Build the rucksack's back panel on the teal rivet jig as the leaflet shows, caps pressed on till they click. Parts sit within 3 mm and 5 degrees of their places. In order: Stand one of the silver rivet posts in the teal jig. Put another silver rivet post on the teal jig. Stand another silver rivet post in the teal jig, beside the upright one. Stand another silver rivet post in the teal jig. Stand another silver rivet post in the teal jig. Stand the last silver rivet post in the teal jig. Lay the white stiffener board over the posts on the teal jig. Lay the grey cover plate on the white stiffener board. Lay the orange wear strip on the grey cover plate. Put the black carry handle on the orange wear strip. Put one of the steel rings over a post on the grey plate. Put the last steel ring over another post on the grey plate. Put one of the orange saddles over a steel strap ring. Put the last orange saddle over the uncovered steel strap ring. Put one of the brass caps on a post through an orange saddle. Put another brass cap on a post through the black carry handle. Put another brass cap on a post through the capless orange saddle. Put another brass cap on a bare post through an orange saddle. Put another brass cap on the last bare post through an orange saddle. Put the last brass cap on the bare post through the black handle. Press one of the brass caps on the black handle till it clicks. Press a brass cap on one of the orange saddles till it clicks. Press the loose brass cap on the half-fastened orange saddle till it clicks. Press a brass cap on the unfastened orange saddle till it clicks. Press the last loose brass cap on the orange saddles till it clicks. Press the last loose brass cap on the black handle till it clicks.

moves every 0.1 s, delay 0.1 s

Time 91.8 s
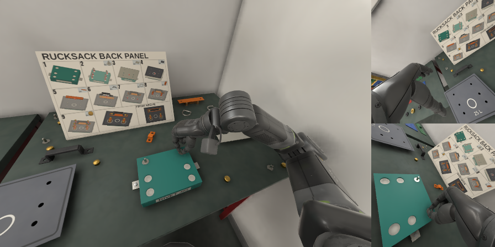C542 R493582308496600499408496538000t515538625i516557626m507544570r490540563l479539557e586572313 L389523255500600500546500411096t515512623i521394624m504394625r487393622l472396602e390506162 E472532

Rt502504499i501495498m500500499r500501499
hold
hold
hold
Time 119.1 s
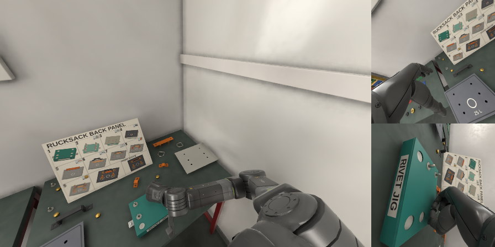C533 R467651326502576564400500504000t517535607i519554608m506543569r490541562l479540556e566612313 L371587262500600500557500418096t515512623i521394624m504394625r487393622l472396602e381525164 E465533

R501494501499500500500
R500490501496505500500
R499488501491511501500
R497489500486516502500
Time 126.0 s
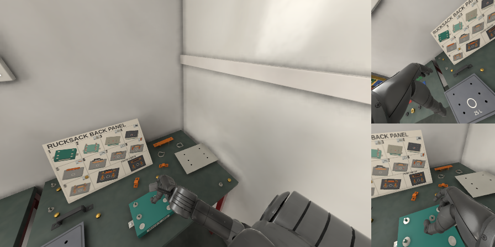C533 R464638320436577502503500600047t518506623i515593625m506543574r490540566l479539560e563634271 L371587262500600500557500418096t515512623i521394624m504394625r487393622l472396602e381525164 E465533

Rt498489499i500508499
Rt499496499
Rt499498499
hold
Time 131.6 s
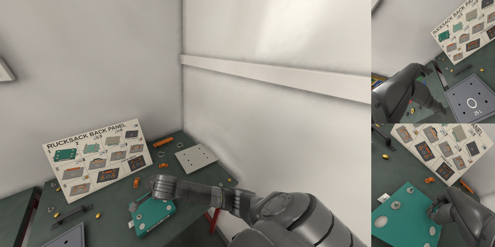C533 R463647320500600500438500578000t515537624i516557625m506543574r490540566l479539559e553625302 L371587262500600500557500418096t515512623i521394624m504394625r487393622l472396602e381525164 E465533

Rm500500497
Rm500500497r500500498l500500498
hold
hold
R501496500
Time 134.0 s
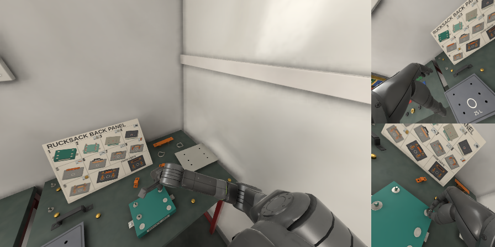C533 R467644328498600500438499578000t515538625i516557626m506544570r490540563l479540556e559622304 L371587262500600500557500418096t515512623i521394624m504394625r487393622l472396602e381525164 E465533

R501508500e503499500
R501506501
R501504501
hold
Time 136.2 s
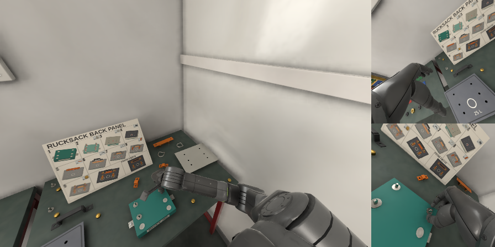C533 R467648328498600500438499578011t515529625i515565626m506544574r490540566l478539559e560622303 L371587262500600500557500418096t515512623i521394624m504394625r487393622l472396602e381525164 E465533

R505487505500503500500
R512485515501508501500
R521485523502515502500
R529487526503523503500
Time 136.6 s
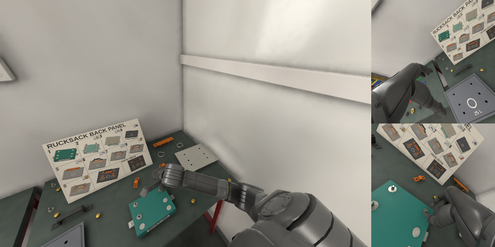C533 R469643330497600500442498581011t515528625i515565626m507544574r490540566l478540559e560621305 L371587262500600500557500418096t515512623i521394624m504394625r487393622l472396602e381525164 E465533

R535490525502529503500
R539494522500530503500
R544497519498530504500
R549500517496530506500e523499487
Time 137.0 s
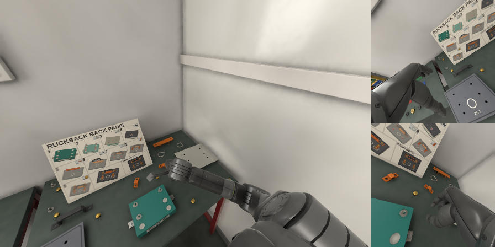C533 R484639341493600504479495598011t515528625i515565626m507544574r490540566l478540559e566622301 L371587262500600500557500418096t515512623i521394624m504394625r487393622l472396602e381525164 E465533

R553502514495529508500
R558504511495529509500
R560506505496528509500
R560507500498528509500
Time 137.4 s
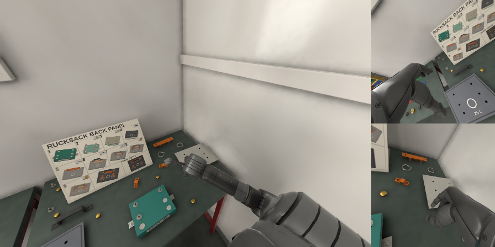C533 R503640346484599502515500599011t515528625i515565626m507544574r490540566l478540559e576621294 L371587262500600500557500418096t515512623i521394624m504394625r487393622l472396602e381525164 E465533

R561508493500528508500
R559509487503526505500
R557510485504522502500e530491451
R555512487505518500500e528487453
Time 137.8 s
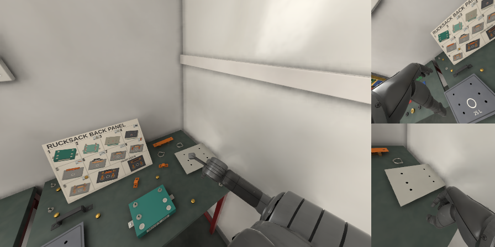C533 R526643344475596510550504586011t515528625i515565626m507544574r490540566l478540559e589620277 L371587262500600500557500418096t515512623i521394624m504394625r487393622l472396602e380525164 E465533

R547511492504513499500e523486461
R535509497502507499500
R521506502
R509504502
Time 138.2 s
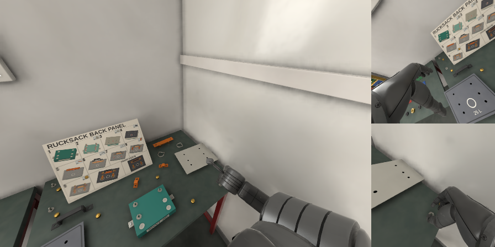C533 R546648341477595519566500575011t515528625i515565626m507544574r490540566l478540559e600614261 L371587262500600500557500418096t515512623i521394624m504394625r487393622l472396602e380525164 E465533

hold
hold
R499499501
hold
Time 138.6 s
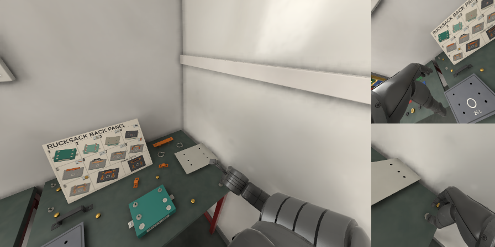C533 R548648341478596519566500575011t515528625i515565626m507544574r490540566l478540559e600614260 L371587262500600500557500418096t515512623i521394624m504394625r487393622l472396602e380525164 E465533

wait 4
R499500501
hold
R499500501
hold
hold
R498506499
R497512497500501500500
R498515498
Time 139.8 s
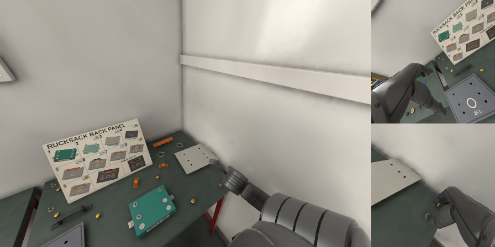C533 R547649341478596519566500575011t515528625i515565626m507544574r490540566l478540559e599614260 L371587262500600500557500418096t515512623i521394624m504394625r487393622l472396602e380525164 E465533

R499513500
R500510500
R500507501
hold
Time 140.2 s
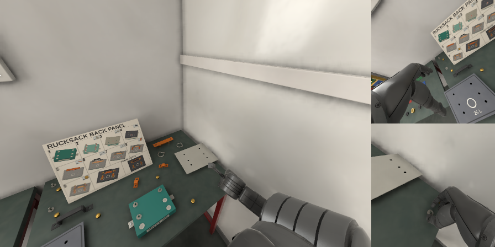C533 R547655340478596520567500574011t515528625i515565626m507544574r490540566l478540559e598616257 L371587262500600500557500418096t515512623i521394624m504394625r487393622l472396602e380525164 E465533

hold
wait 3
R500499500
hold
hold
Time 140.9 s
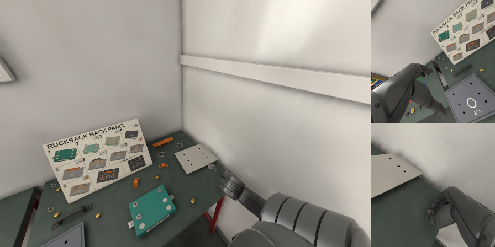C533 R547655340478596520567500574011t515528625i515565626m507544574r490540566l478540559e598616257 L371587262500600500557500418096t515512623i521394624m504394625r487393622l472396602e380525164 E465533

R500500500
hold
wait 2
Rt500506500i500494500
hold
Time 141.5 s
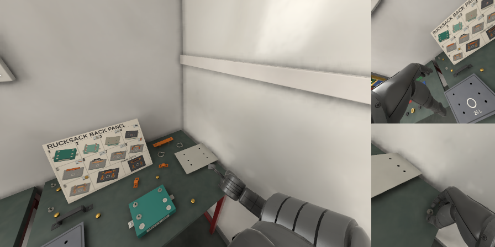C533 R547655340478596520567500574011t515529625i515565626m507544574r490540566l478540559e598616257 L371587262500600500557500418096t515512623i521394624m504394625r487393622l472396602e380525164 E465533

Rt500506500i501493500
Rt500505500i501493500
Rt500505500i501493500
Rt500505500i501493500
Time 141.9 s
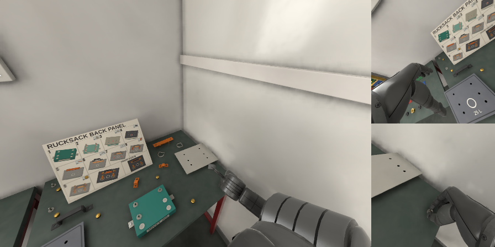C533 R547655340478596520567500574000t515536625i516557626m507544574r490540566l478540559e598616257 L371587262500600500557500418096t515512623i521394624m504394625r487393622l472396602e380525164 E465533

Rt500503499i500496499
Rt501504498i501495498m500500498r500500499l501500499
Rm500500497r500500498l501500498
Rm500500497r500500497
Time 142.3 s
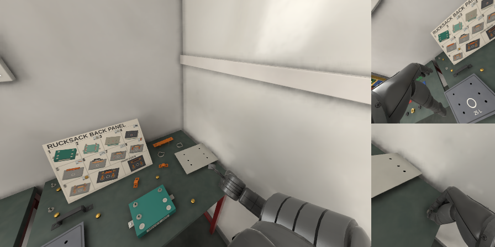C533 R547655340478596520567500574000t515534625i517553626m507544573r490540565l479540559e598616257 L371587262500600500557500418096t515512623i521394624m504394625r487393622l472396602e380525164 E465533

Ri500499499m500500498l500500498
hold
hold
R500496501
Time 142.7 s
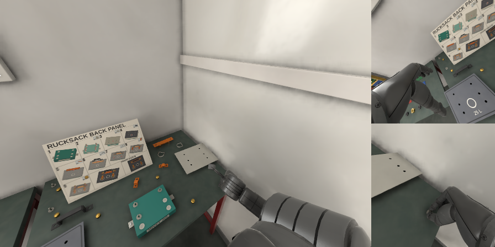C533 R547655340478596520567500574000t515534625i517552626m507544571r490540563l479540557e598616257 L371587262500600500557500418096t515512623i521394624m504394625r487393622l472396602e380525164 E465533

R498492502500499499500e503497507
R489488508501496499500e501499517
R477487514502492499500
R462486513504485499500
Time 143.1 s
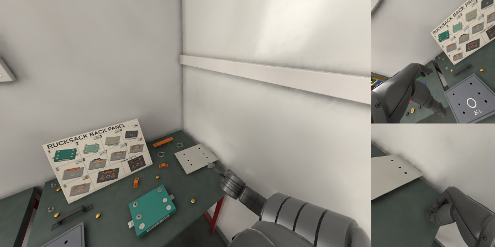C533 R544652342478596520564499577000t515534625i517552626m507544571r490540563l479540556e598616263 L371587262500600500557500418096t515512623i521394624m504394625r487393622l472396602e380525164 E465533

R450484508505480499500
R444484501506477499500
R443485496507479500500e486507523
R444489488506483499500e479513518
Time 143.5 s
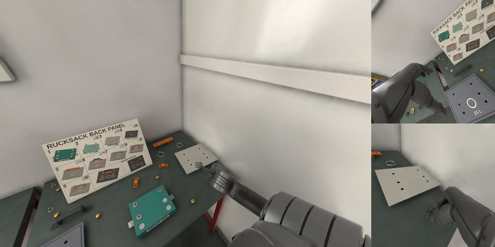C533 R525646344474594520541492591000t515534625i517552626m507544571r490540563l479540556e593618273 L371587262500600500557500418096t515512623i521394624m504394625r487393622l472396602e380525164 E465533

R445492481504488499500e469520513
R446494474501492499500e460524508
R449494471498493499500
R450493470495491499500
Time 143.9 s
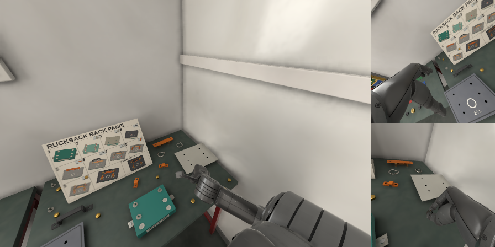C533 R503642335473594521526487596000t515534625i517552626m507544571r490540563l479540556e578627277 L371587262500600500557500418096t515512623i521394624m504394625r487393622l472396602e380525164 E465533

R451492472493489500500
R452492473492487500500e457513511
R455495475491487500500e461509511
R466501480493489500500
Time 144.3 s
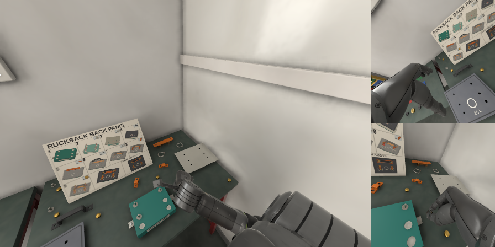C533 R483639323472596508511495599000t515534625i517552626m507544571r490540563l479540556e561633281 L371587262500600500557500418096t515512623i521394624m504394625r487393622l472396602e381525164 E465533

R479505485496493500500
R491505492
hold
hold
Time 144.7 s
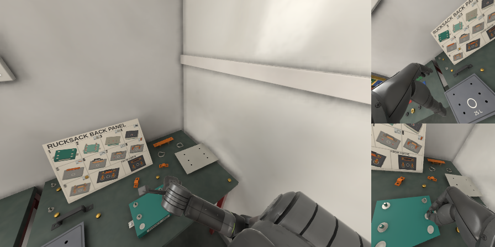C533 R475641318472596501503500600000t515534625i517552626m507544571r490540563l479540556e556634280 L371588262500600500557500418096t515512623i521394624m504394625r487393622l472396602e381525164 E465533

R501500501
hold
hold
hold
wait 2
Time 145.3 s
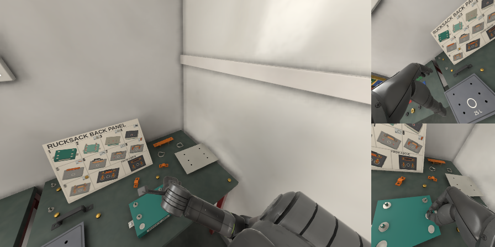C533 R475641318471596501503500600000t515534625i517552626m507544571r490540563l479540556e556634280 L371588262500600500557500418096t515512623i521394624m504394625r487393622l472396602e381525164 E465533

R502499501
hold
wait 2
R503505500500500502500
R504509500
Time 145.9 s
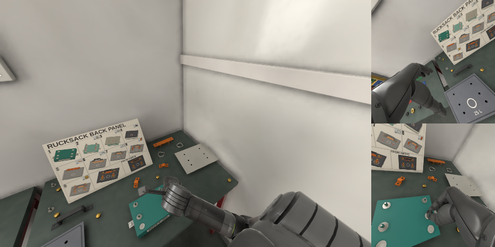C533 R475641318471596501503500600000t515534625i517552626m507544571r490540563l479540556e558634280 L371588262500600500557500418096t515512623i521394624m504394625r487393622l472396602e381525164 E465533

R504511501499500502500
R502510501
R501510501
R500508501
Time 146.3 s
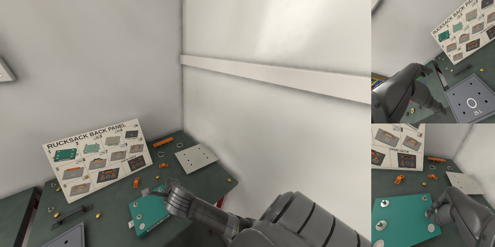C533 R476645318469595500503501600000t515534625i517552626m507544571r490540563l479540556e561634277 L371587262500600500557500418096t515512623i521394624m504394625r487393622l472396602e381525164 E465533

R500506501
R500504500
hold
hold
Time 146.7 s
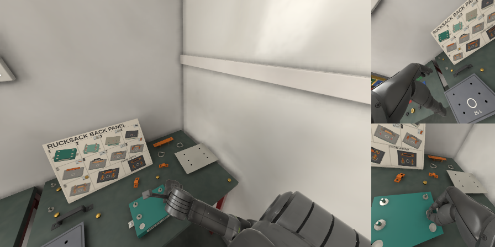C533 R476648318469595500503501600000t515534625i517552626m507544571r490540563l479540556e562634277 L371588262500600500557500418096t515512623i521394624m504394625r487393622l472396602e381525164 E465533

hold
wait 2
Rt500503499i500499500
R501500501t499500500i500501500
Rt500499500
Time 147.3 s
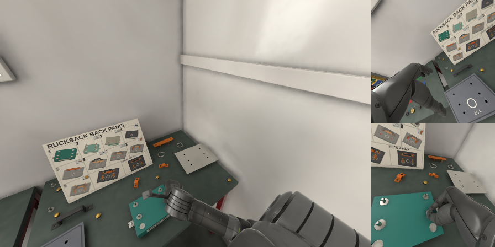C533 R476648318469595500503501600000t515534625i516553626m507544571r490540563l479540556e562634277 L371588262500600500557500418096t515512623i521394624m504394625r487393622l472396602e381525164 E465533

R501499501t500498500i500502500
R501498500t500498500i499503501
R501497500t500498500i499505501
R501496500t500493499i498516500m500500501r500500501l500500501
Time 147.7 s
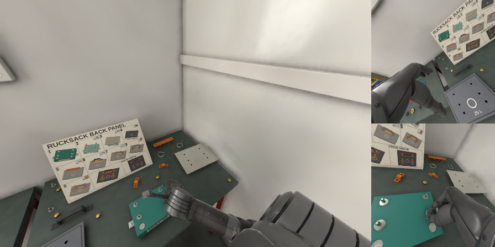C533 R476647317469595500503501600003t515531625i516554626m507544571r490540563l479540556e561634277 L371587262500600500557500418096t515512623i521394624m504394625r487393622l472396602e381525164 E465533

R501496501t500494499i498513499m500500502r500500502l500500502
R500497501t500498500i499508499m500500503
Rt500502500i500502499r500500502
Rt500503500l500500501
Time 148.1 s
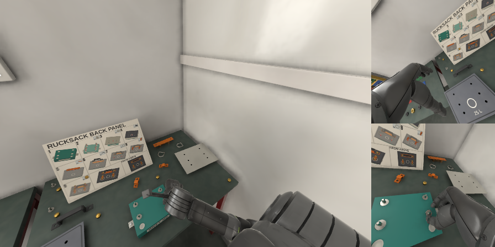C533 R476646317469595500503501600013t515527625i515565626m507544573r490540565l478540558e561634277 L371587262500600500557500418096t515512623i521394624m504394625r487393622l472396602e381525164 E465533

Rr500500501
Rt500501500
hold
Rm500500501
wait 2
R501497501
R501492501
R496486502500497499500
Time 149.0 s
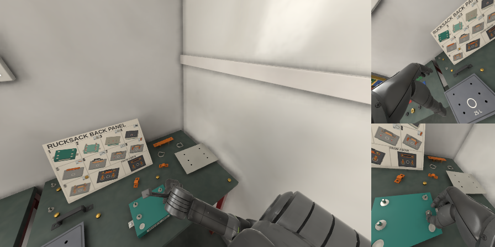C533 R476645318469595500503501600010t515529624i515565625m507544575r490540566l478539559e560634277 L371587262500600500557500418096t515512623i521394624m504394625r487393622l472396602e381525164 E465533

R486481504500492498500e482498521
R473479506501485496500
R460480509501477494500
R452483510502472493500
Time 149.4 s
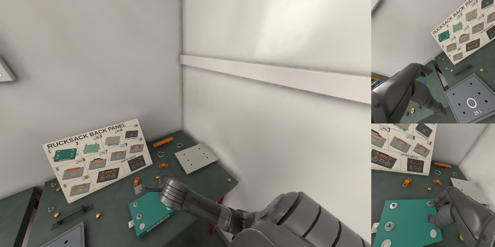C533 R466637319475597496484500599010t515529624i515565625m507544575r490540566l478539559e550632288 L371587262500600500557500418096t515512623i521394624m504394625r487393622l472396602e381525164 E465533

R449486511502471492500
R449488510503471493500
R450489509504471494500
R451491508504471494500
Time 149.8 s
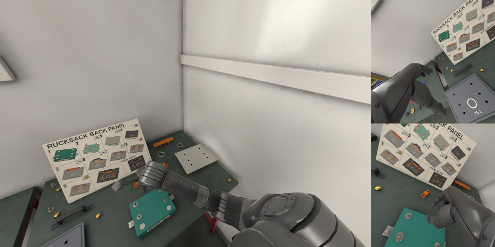C533 R447632323488599492446500584010t515529624i515565625m507544575r490540566l478539559e534625301 L371588262500600500557500418096t515512623i521394624m504394625r487393622l472396602e381525164 E465533

R451492508505470495500e465474527
R451494508506471496500e470468530
R453497508506472497500e472468526
R460501507505477497500
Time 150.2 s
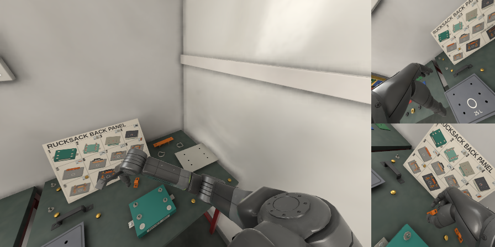C533 R427630326498600497418500557010t515529624i515565625m507544575r490540566l478539559e521613312 L372588262500600500557500418096t515512623i521394624m504394625r487393622l472396602e381525164 E465533

R473507505504483498500
R486508502502491500500
R495505501501496501500
hold
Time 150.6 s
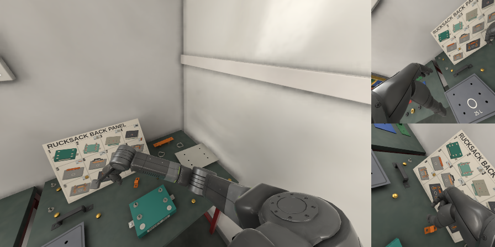C533 R419633328501600500409501542010t515529624i515565625m507544575r490540566l478539559e516610314 L372588262500600500557500418096t515512623i521394624m504394625r487393622l472396602e381525164 E465533

hold
hold
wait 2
R502498499
hold
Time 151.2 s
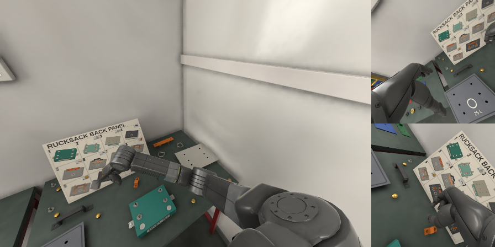C533 R419633328500600500409500542010t515529624i515565625m507544575r490540566l478540559e516610314 L372588262500600500557500418096t515512623i521394624m504394625r487393622l472396602e381525164 E465533

hold
hold
B500500497
B501499489
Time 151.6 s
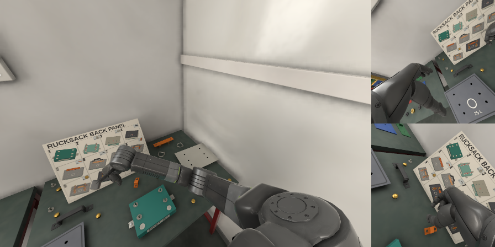C533 R419633328500600500409500542010t515529624i515565625m507544575r490540566l478539559e516610314 L372588262500600500557500418096t515512623i521394624m504394625r487393622l472396602e381525164 E465533

B502497476
B503495464
B504494453
B505493443
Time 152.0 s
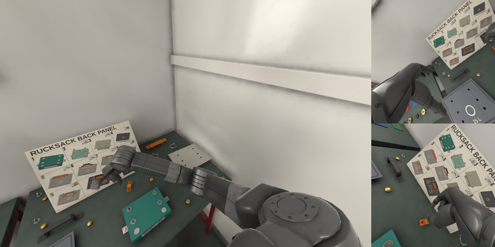C533 R420633328500600500409500542010t515529624i515565625m507544575r490540566l478539559e516610314 L372588262500600500557500418096t515512623i521394624m504394625r487393622l472396602e381525165 E465533

B506492435
B506491428
B506491424
B506491422
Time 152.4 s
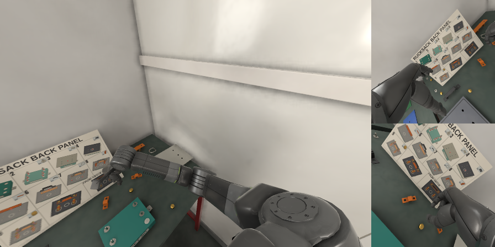C533 R420633328500600500409500542010t515529624i515565625m507544575r490540566l478539559e516610314 L372588262500600500557500418096t515512623i521394624m504394625r487393622l472396602e381525164 E465533

B507490422
B506490424
B506491430
B505492435
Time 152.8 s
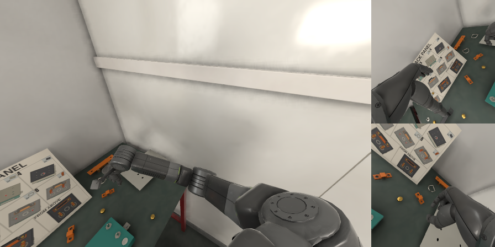C533 R419633327500600500409500542010t515529624i515565625m507544575r490540566l478540559e516610313 L372588262500600500557500418096t515512623i521394624m504394625r487393622l472396602e381525164 E465533

B505493443
B504495454
B503496464
B502497477
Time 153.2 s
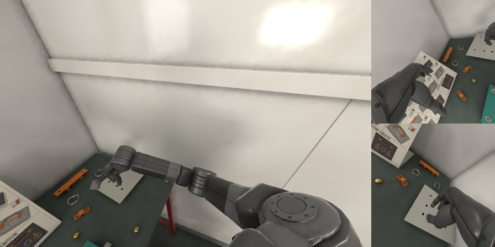C533 R419633327500600500409500542010t515529624i515565625m507544575r490540566l478539559e516610313 L372588262500600500557500418096t515512623i521394624m504394625r487393622l472396602e381525163 E465533

B501499489
hold
hold
hold
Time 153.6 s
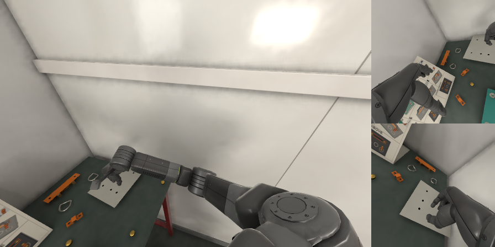C533 R419633327500600500409500542010t515529624i515565625m507544575r490540566l478540559e516610314 L372588262500600500557500418096t515512623i521394624m504394625r487393622l472396602e381525164 E465533

hold
hold
hold
hold
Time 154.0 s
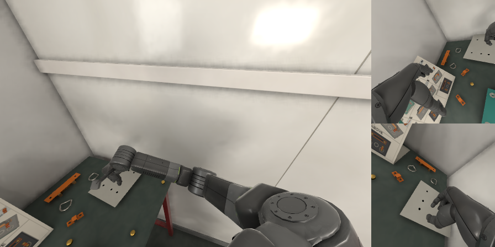C533 R419633328500600500409500542010t515529624i515565625m507544575r490540566l478539559e516610314 L372588262500600500557500418096t515512623i521394624m504394625r487393622l472396602e381525164 E465533

R501499499
hold
hold
hold
E509502
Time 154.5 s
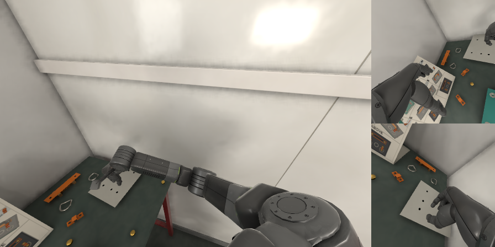C533 R419633328500600500409500542010t515529624i515565625m507544575r490540566l478540559e516610314 L372588262500600500557500418096t515512623i521394624m504394625r487393622l472396602e381525164 E465533

E529505
E557509
E588513
E616517
